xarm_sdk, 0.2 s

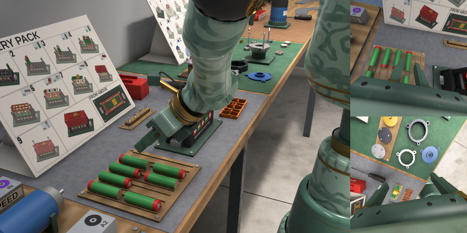R 465 -241 204, 0 0 -100, -71 -71 0, 110. L 366 377 68, 68 10 -73, 9 -99 -5, 29. Base. Camera -82 947 467, 50 -76 -42, -84 -55 0
right.set_servo_cartesian([464.6, -241.2, 203.8, -179.9, -0.1, -45.1])
right.set_gripper_position(850)
left.set_servo_cartesian([365.8, 377.3, 67.9, -176.2, -43.2, 2.7])
left.set_gripper_position(224)
base.move(0.0, 0.0, 0.0)

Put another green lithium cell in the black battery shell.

right.set_servo_cartesian([464.6, -241.3, 203.7, -179.9, -0.1, -45.1])
left.set_servo_cartesian([365.4, 375.7, 51.1, -180.1, -45.0, 7.7])
base.move(-0.1, 0.0, 0.0)
